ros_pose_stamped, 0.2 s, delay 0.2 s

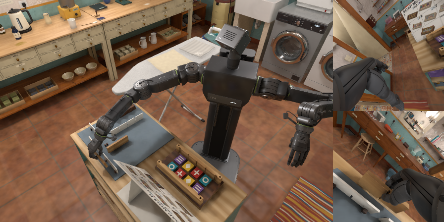R 629 -560 911, 0 0 -100, 91 -41 1, 9, tips 13 28 104, 20 50 106, 5 50 105, -8 35 52, -18 34 47. L 419 342 1117, 0 0 -100, -100 0 0, 81, tips 13 10 103, 18 -89 104, 3 -90 105, -11 -90 102, -24 -88 86. Base. Camera 1139 77 1936, -66 -29 -70, -38 93 -2
right_pose: {position: {x: 0.6294, y: -0.5599, z: 0.9114}, orientation: {x: 0.840, y: 0.543, z: 0.001, w: 0.003}}
right_gripper: {position: 0.0091}
right_thumb: {thumb_x: 0.0126, thumb_y: 0.0284, thumb_z: 0.1044}
right_index: {index_x: 0.0199, index_y: 0.0498, index_z: 0.1055}
right_middle: {middle_x: 0.0054, middle_y: 0.0503, middle_z: 0.1049}
right_ring: {ring_x: -0.0081, ring_y: 0.0347, ring_z: 0.0520}
right_little: {little_x: -0.0182, little_y: 0.0339, little_z: 0.0469}
left_pose: {position: {x: 0.4189, y: 0.3419, z: 1.1172}, orientation: {x: 0.708, y: -0.707, z: -0.001, w: 0.001}}
left_gripper: {position: 0.0806}
left_thumb: {thumb_x: 0.0127, thumb_y: 0.0103, thumb_z: 0.1033}
left_index: {index_x: 0.0177, index_y: -0.0890, index_z: 0.1043}
left_middle: {middle_x: 0.0033, middle_y: -0.0895, middle_z: 0.1053}
left_ring: {ring_x: -0.0105, ring_y: -0.0901, ring_z: 0.1021}
left_little: {little_x: -0.0236, little_y: -0.0879, little_z: 0.0857}
base: {forward: 0.0000, left: 0.0000, turn_left: 0.000}

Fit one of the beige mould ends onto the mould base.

right_pose: {position: {x: 0.5680, y: -0.4998, z: 0.9700}, orientation: {x: 0.769, y: 0.640, z: 0.009, w: 0.008}}
right_gripper: {position: 0.0000}
right_thumb: {thumb_x: 0.0131, thumb_y: 0.0316, thumb_z: 0.1033}
right_index: {index_x: 0.0194, index_y: 0.0471, index_z: 0.1047}
right_middle: {middle_x: 0.0053, middle_y: 0.0487, middle_z: 0.1042}
right_little: {little_x: -0.0180, little_y: 0.0339, little_z: 0.0468}
left_pose: {position: {x: 0.4180, y: 0.3419, z: 1.1176}, orientation: {x: 0.708, y: -0.707, z: -0.001, w: 0.000}}
